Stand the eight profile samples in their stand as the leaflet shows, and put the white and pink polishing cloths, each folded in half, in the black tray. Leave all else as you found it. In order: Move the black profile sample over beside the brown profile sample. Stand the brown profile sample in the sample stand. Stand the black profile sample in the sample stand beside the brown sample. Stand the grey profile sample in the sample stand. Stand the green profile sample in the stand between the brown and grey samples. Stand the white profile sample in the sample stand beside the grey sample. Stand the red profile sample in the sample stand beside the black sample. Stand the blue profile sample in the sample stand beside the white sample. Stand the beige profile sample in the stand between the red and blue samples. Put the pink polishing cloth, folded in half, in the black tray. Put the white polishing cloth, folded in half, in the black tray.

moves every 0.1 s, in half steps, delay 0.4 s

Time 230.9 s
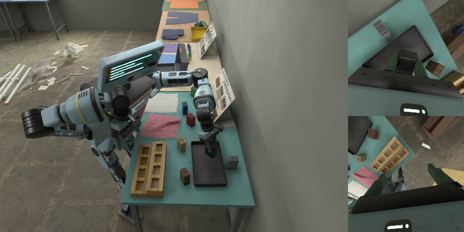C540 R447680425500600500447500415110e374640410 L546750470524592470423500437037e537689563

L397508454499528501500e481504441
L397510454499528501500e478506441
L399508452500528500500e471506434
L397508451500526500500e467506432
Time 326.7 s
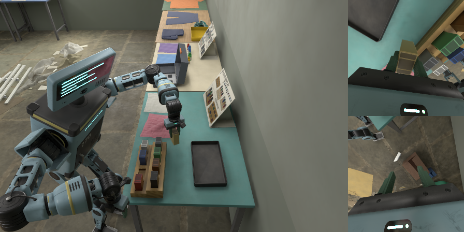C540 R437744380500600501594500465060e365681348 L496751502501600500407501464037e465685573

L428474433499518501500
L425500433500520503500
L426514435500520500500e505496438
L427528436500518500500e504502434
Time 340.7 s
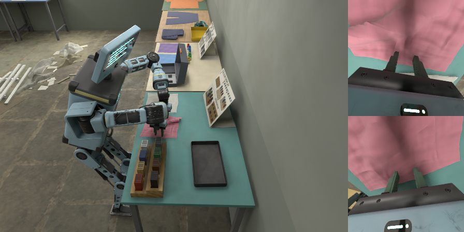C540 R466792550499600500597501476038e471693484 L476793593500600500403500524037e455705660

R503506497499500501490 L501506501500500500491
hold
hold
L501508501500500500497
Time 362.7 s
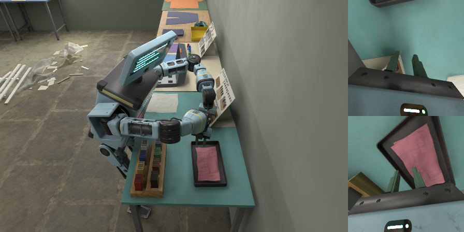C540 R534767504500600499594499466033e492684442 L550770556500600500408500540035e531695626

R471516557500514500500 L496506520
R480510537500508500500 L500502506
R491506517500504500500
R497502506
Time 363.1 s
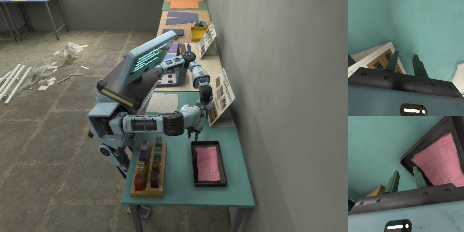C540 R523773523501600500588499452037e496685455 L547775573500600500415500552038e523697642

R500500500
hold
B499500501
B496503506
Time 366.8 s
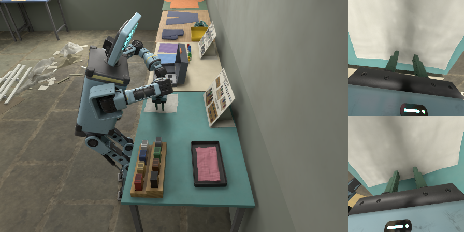C540 R464791619499600500599501487037e481696552 L469792667499600500401499513038e419705716

hold
R500498500
hold
hold
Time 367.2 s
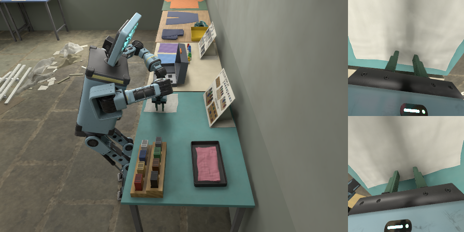C540 R464792619499600500599501487037e481697552 L469792667500600500401500513038e419705716

hold
R501502501
R501504501 L500504500
R499506501 L500506500
R500506500 L500508500
R500506500 L500508500
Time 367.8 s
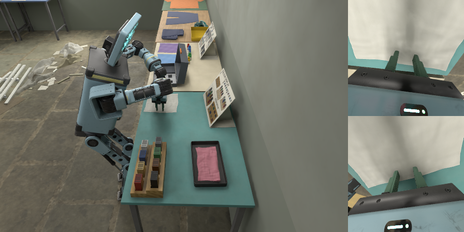C540 R464791619499600500599501487037e481697552 L469792667500600500401500513038e419705716

R500508500 L500508500
hold
hold
hold
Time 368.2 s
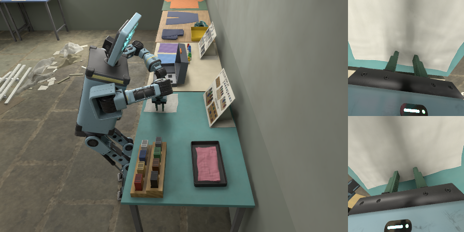C540 R464792619499600500599501487037e481698553 L469793667500600500401500513038e419706716

R500508500500500500500 L499506501
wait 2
R501506499500500500490 L499506501501500501490
R501506499500500500490 L499506501501500501490
R501506499499500501490 L500508500500500500490
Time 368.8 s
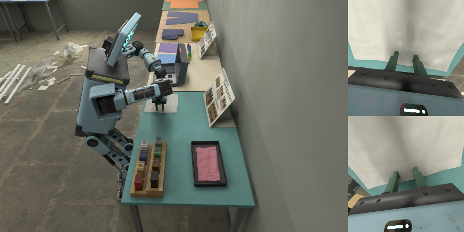C540 R464792619499600501599501487037e481698552 L469793667500600500401500513038e419706716

R500506500499500501490 L499506501500500500490
R499506499500500500490 L499506501500500500490
R497506500500500500491 L499508501500500500490
hold
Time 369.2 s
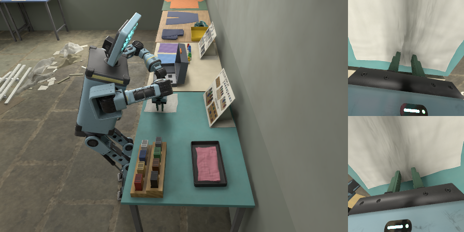C540 R464792619499600501599501487028e482698552 L469793667499600500401499513029e419706716

R500508500499500501497 L499506501
hold
R499506499500500500504
hold
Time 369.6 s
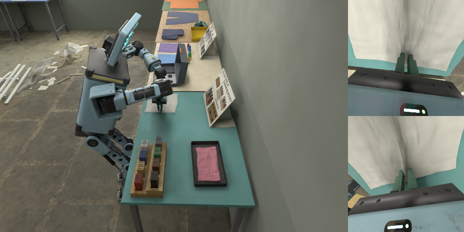C540 R464792619499600501599501487010e482698552 L469793667500600500401500513009e419706716

hold
L500508500
hold
hold
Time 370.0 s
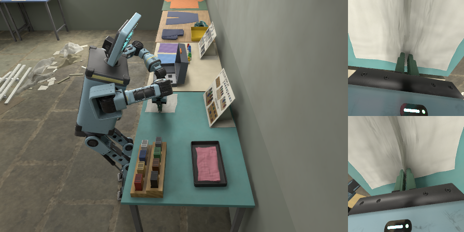C540 R464792619499600501599501487006e482698552 L469793667500600500401500513009e419706716

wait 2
R501506499499500501495 L500506500499500501495
R501504499
L500504500
R499500499 L499500501
R499496499 L499496501
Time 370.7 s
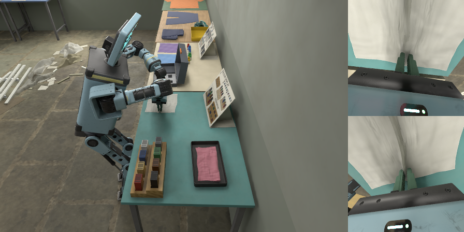C540 R464792619499600501599501487008e482698552 L469793667500600500401500513008e419706716

R500490500 L500490500
R500482500 L500482500
R500474500 L500476500
R500468500 L500470500
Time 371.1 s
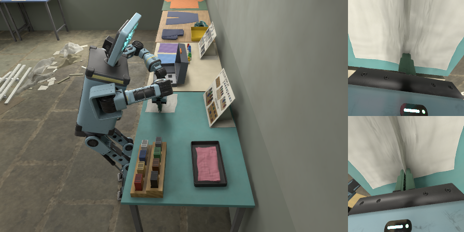C540 R464792619498600501599502487002e482698552 L469793667499600500401499513000e419706716

R500468500 L500468500
R500480500 L499480499
hold
hold
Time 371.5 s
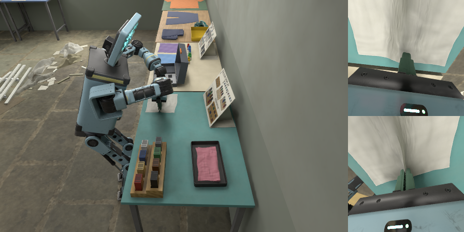C540 R464789619498600500599502487002e482696551 L469789667500600500401500513000e418704717

hold
hold
hold
R499502501
hold
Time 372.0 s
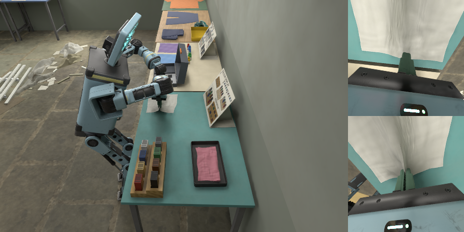C540 R464784619498600500599502487002e482693550 L469785667499600500401499513000e417703717

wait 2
L500506500500500500513
L500510500500500500527
L501514501
L501514501501500499519
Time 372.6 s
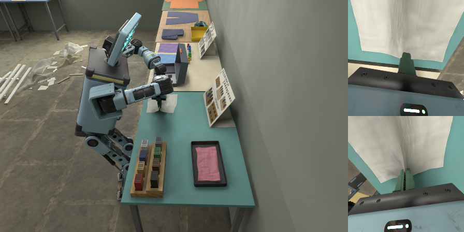C540 R464784619498600500599502487002e482693551 L469785667499600500401499513000e417703717

L500514500
L500514500
L500520500
L500522500
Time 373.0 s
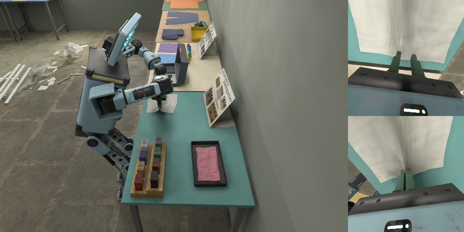C540 R464784619498600500599502487002e482693551 L469787667499600500401499513027e417704717

L500514500
hold
hold
L500502500
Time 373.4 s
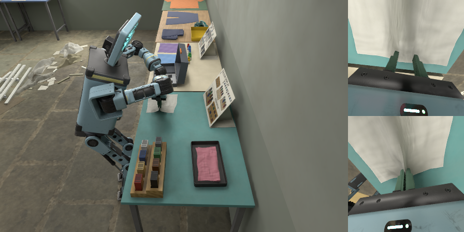C540 R464784619498600500599502487002e482693551 L469791667500600500401500513038e418705716

L500504500
L500506500
L500506500
L499506501
L499508501
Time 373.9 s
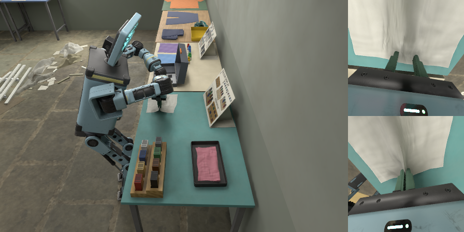C540 R464784619498600500599502487002e482693551 L469792667500600500401500513038e418706716

hold
R500502500
hold
R500500500 L499506501
hold
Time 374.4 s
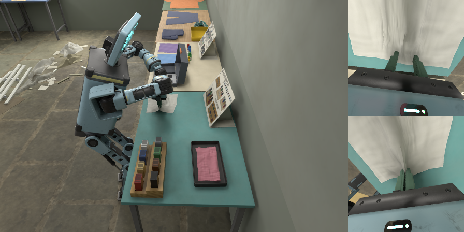C540 R464784619498600500599502487002e482693551 L469793667500600500401500513038e419707716

hold
L499506501501500501490
L499506501501500501490
L499506501500500500490
L497508500499500501490
L497508500499500501490
